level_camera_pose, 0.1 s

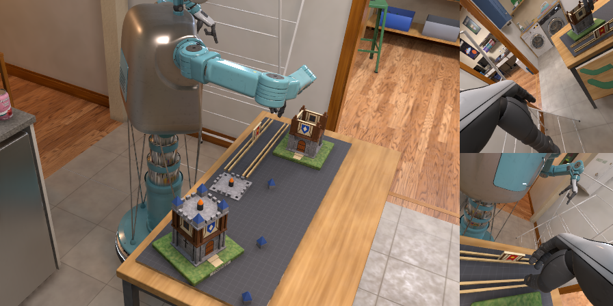R 253 892 1581, 0 100 0, -47 0 89, 21, tips 15 29 125, 24 65 126, 7 65 125. L -53 825 2112, 0 100 0, -100 0 7, 64, tips 15 8 124, 15 -100 126, 6 -43 74. Base. Camera 1059, 4 57 82, 100 -7 0
R563723645500600500453500589021t500500500i500500500m500500500 L487706778500600500400500507064t500500500i500500500m500500500 B500500500

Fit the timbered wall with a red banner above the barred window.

R557731650500600500433500574021 Lt500499500i500498500
